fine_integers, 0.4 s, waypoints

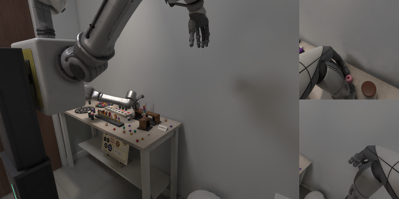R 499 -455 1338, 0 0 -100, 100 0 0, 104, tips 9 -10 133, 25 112 135, 7 113 135, -11 113 131. L 743 135 803, 28 -20 -94, -59 -81 0, 13, tips 16 -31 122, 18 -72 123, 7 -47 80, -11 -44 71. Base. Camera -230 -766 1298, 75 60 -27, 62 -78 -2
49901,-45502,133793,-22190,-22199,-7,10370,876,-995,13308,2490,11223,13492,653,11268,13535,-1139,11307,13135,74293,13510,80326,28432,-9290,5053,1263,1642,-3054,12184,1790,-7182,12304,698,-4691,8038,-1079,-4358,7113,0,0,0

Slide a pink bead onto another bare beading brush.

49958,-45494,133745,-22195,-22202,14,10370,877,-993,13308,2491,11221,13493,655,11266,13535,-1140,11305,13136,74301,13531,80067,28439,-9278,5048,665,1645,-3472,12281,1790,-6783,12403,697,-4696,8053,-1100,-4350,7179,-7,14,0
